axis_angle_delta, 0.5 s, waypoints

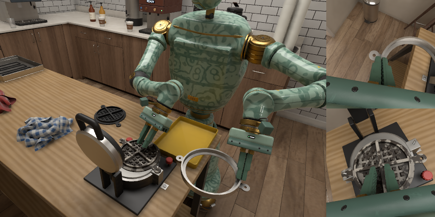R 599 7 107, 63 -14 -77, -22 -98 0, 18. L 597 344 157, 63 12 -77, 20 -98 0, 2. Base. Camera 1044 348 604, -73 -43 -53, -53 85 4

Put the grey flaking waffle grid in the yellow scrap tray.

right position: 0.1 0.0 -2.1; rotation: -0.52 -0.37 -0.77 0.6
left position: 0.0 0.0 0.0; rotation: -0.93 -0.37 -0.01 0.2; gripper: 0.0
